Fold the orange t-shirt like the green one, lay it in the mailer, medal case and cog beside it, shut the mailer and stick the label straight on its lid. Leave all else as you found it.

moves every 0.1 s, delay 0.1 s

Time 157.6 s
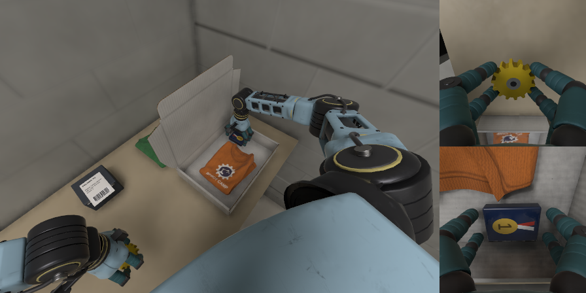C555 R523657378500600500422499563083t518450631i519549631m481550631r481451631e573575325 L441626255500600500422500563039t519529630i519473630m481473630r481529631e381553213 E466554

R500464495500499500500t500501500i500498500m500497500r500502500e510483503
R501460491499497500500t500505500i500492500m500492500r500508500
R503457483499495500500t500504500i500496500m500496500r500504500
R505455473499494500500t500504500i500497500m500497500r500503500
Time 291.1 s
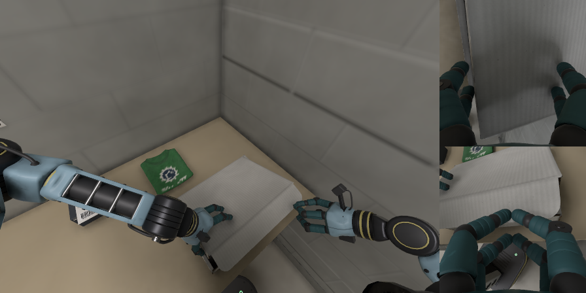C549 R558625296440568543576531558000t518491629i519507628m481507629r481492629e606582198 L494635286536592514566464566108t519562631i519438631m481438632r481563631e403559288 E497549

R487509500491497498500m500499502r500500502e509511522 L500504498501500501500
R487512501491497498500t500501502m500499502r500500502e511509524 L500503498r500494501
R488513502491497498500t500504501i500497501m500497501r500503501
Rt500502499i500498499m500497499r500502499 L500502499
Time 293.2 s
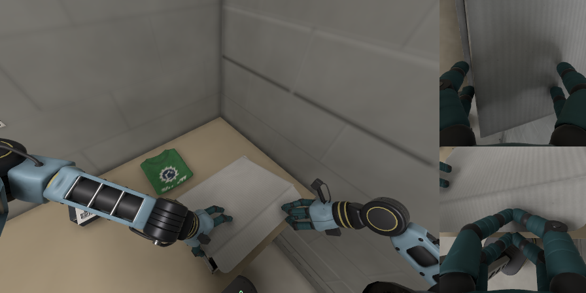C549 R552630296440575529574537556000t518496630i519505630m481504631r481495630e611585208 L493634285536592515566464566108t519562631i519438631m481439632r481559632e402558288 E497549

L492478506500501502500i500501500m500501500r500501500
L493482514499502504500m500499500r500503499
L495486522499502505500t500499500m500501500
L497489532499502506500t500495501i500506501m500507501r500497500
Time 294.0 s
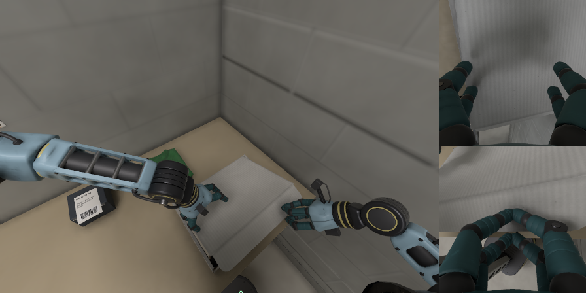C549 R552630296441575529574537556000t518496630i519505630m481504631r481495630e611585208 L491626302526596511572473564097t519557632i519444633m481444633r481557633e404548289 E497549

L503494554499502506500t500502500i500496499m500496499r500503499e520492511
L502496553499502506500t500503499i500496498m500496498r500503498e521496511
L502498552499502505500m500498499e522501511
L502501554500502505500e526504512
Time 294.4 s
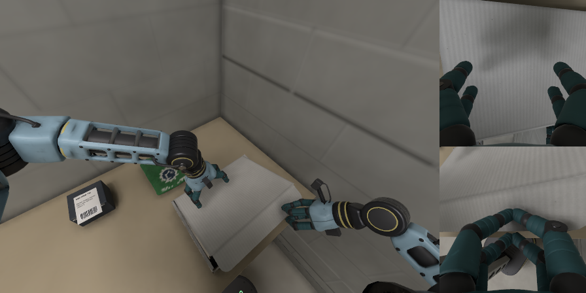C549 R552629296441575529574537556000t518496630i519505630m481504631r481495630e611585208 L492624318520598509575479563100t519558631i519442631m481442631r481558631e411547293 E497549

L502506557500501505500
L503511560500501505500
L503514561500501504500
L504517559500501504500
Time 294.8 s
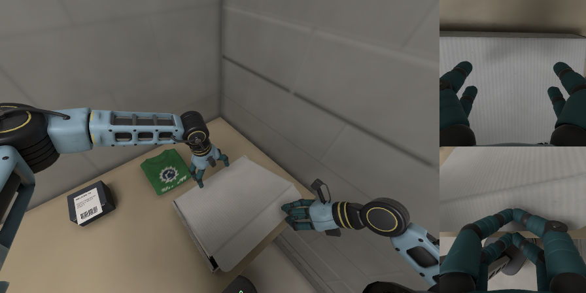C549 R552630296441575529574537556000t518496630i519505630m481504631r481495630e611585208 L493627337515599507577484562100t519558631i519442631m481442631r481558631e421550297 E497549

L503519555501501504500
L502521547501501504500
L502522537501502504500
L501524523501501504500
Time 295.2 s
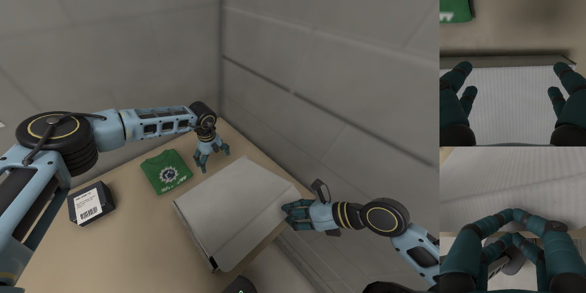C549 R552630296441575529574537556000t518496630i519505630m481504631r481495630e611585207 L494633352511599506579488561100t519558631i519442631m481442631r481558631e434557299 E497549

L500526512
L499530504
L499533500
L500534499
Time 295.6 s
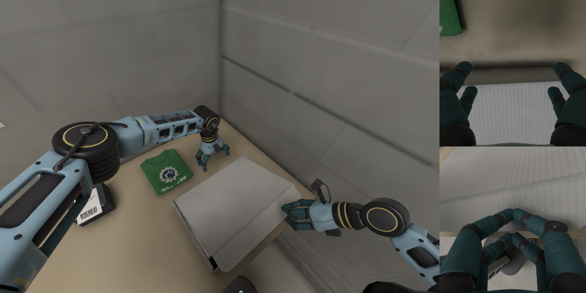C549 R552630296441575529574537556000t518496630i519505630m481504631r481495630e611585207 L494642355508599506579490560100t519558631i519442631m481442631r481558631e440562298 E497549

L500532498
L501527497
L501520496
L502514495
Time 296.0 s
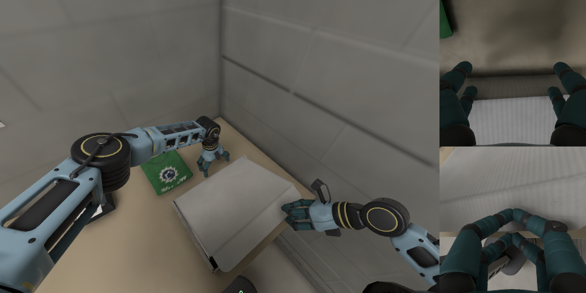C549 R552630296441575529574537556000t518496630i519505630m481504631r481495630e611585207 L495651355508599506579490560100t519558631i519442631m481442631r481558631e444568297 E497549

L502510494
L502506495
hold
hold
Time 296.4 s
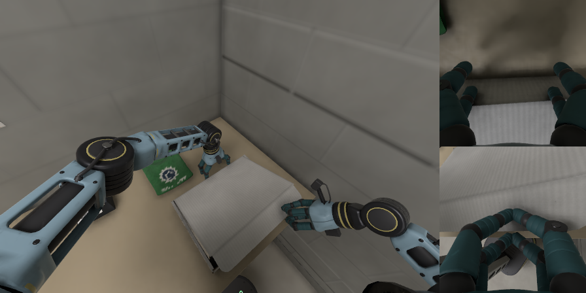C549 R552630296440575529574537556000t518496630i519505630m481504631r481495630e611585208 L496654354508599507579489560100t519558631i519442631m481442631r481558631e444569297 E497549

hold
R502503500499499499500
R503506501
R503508501 L499500499500500500500
R502509501
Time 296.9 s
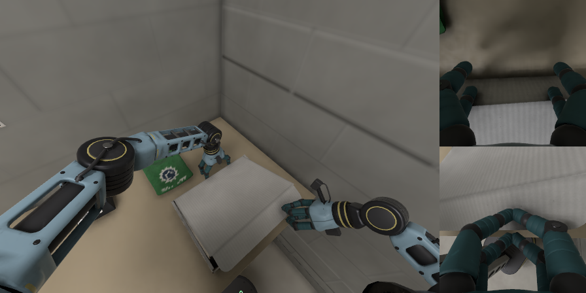C549 R553631296441575528574537556000t518496630i519505630m481504631r481495630e611585209 L496654354508599507579489560100t519558631i519442631m481442631r481558631e445569297 E497549

R500510500
R499510501
R498511501
R497512502
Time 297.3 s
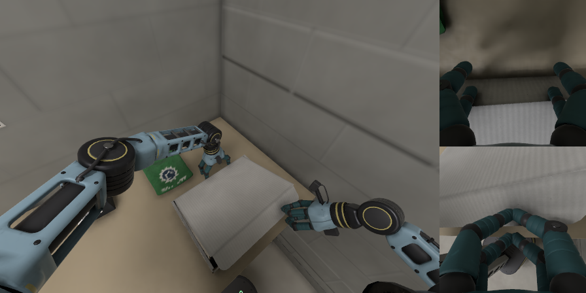C549 R553634297441575528574537557000t518496630i519505630m481504631r481495630e611585209 L496654354508599507579490560100t519558631i519442631m481442631r481558631e445569297 E497549

R497512503 L499499499
R496513503
R496513504
R495512504
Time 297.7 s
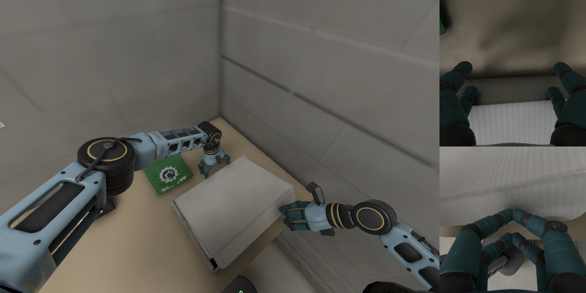C549 R552638298441575528574537556000t518496630i519505630m481504631r481495630e611587211 L495654354508599507579490560100t519558631i519442631m481442631r481558631e444569297 E497549

R495511504
R495511504
R494510505
R494508505
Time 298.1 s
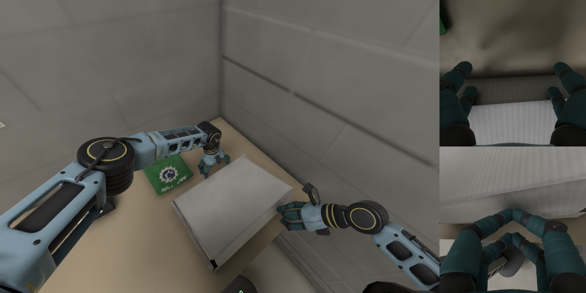C549 R551641299441575528574537556000t518496630i519505630m481504631r481495630e611588213 L495654354508599507579490560100t519558631i519442631m481442631r481558631e444569297 E497549

R495507504
R496505503 Lr500501501
hold
R497502501 Lm500501501
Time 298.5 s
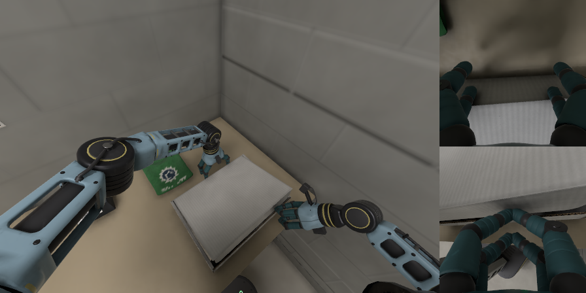C549 R551643300441576528574537556000t518496630i519505630m481504631r481495630e611589214 L495654354508599507579489560100t519558631i519442631m481441631r481558632e444569297 E497549

Lr500501500
R497501501
Lr500502499
Lm500502500
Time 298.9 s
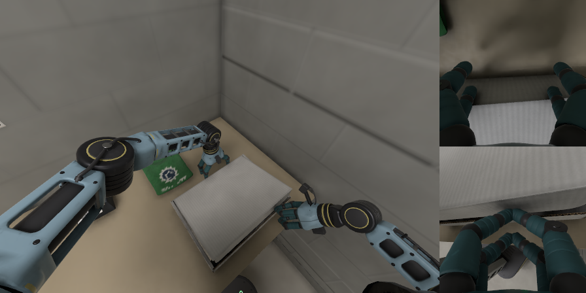C549 R551644300441576528574537556000t518496630i519505630m481504631r481495630e611589214 L495654354508599507579489560100t519558631i519442631m481441631r481558632e444569297 E497549

hold
R497501501
R497503501
R497505501
R497507500
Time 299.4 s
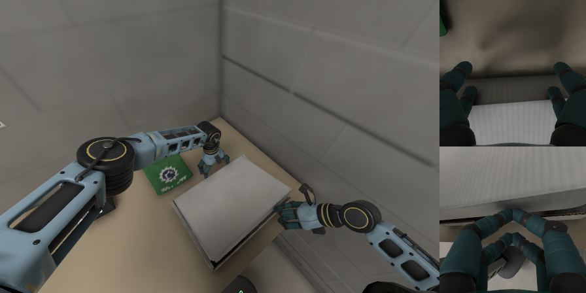C549 R551644300441576528574537556000t518496630i519505630m481504631r481495630e611590214 L495654354508599507579489560100t519558631i519442631m481442631r481558631e444569297 E497549

R498509500
R498510500
R498510500
R498509500
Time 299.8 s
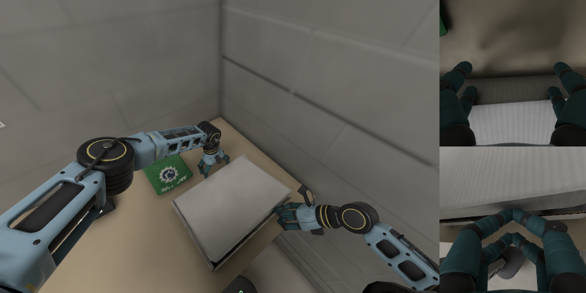C549 R551647300441576528574537556000t518496630i519505630m481504631r481495630e610590214 L495654354508599507579489560100t519558631i519442631m481442631r481558631e444569297 E497549

R498507500
R498506500
hold
Lr500502499
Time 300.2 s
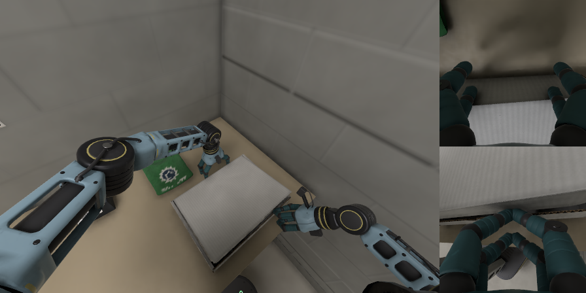C549 R551649300441576528574537556000t518496630i519505630m481504631r481495630e610591214 L495654354508599507579489560100t519558631i519442631m481442631r481558631e444569297 E497549

hold
hold
L499496501
L496492505
L495486505500499500500
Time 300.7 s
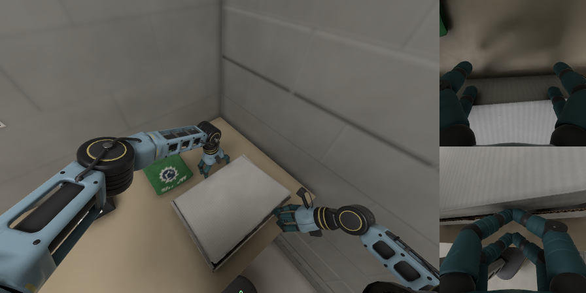C549 R551649300441576528574537556000t518496630i519505630m481504631r481495630e610591214 L495654355508599507579490560100t519558631i519442631m481442631r481558631e444569297 E497549

L496481503
L497476499499499501500
L498473497m500499500r500499500
L501474493499500502500
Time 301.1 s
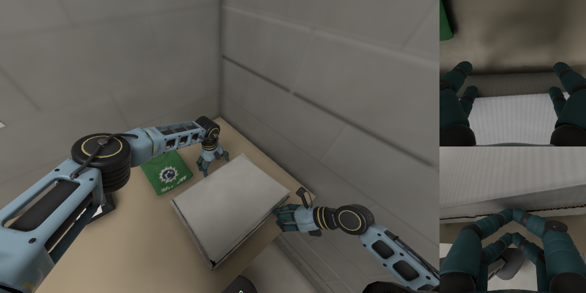C549 R550649300441576528574537556000t518496630i519505630m481504631r481495630e610591215 L494648356508600506579490561100t519558631i519442631m481443631r481560630e442565298 E497549

L504476487498500502500
L510479478498500502500
L516481468498500502500
L522484459498500502500
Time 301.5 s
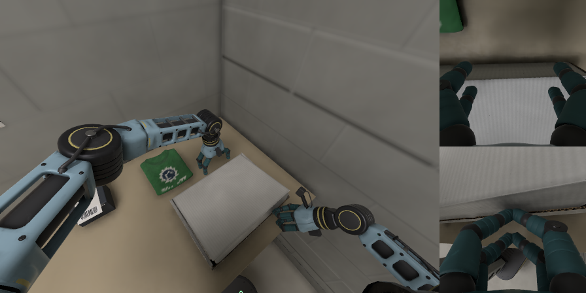C549 R550649300441576528574537556000t518496630i519505630m481504631r481495630e610591215 L496641352506600505579492561100t519558631i519442631m481442631r481558631e440560299 E497549

L526486452498500503500
L528490449497500503500e506486501
L527492449
L526495450
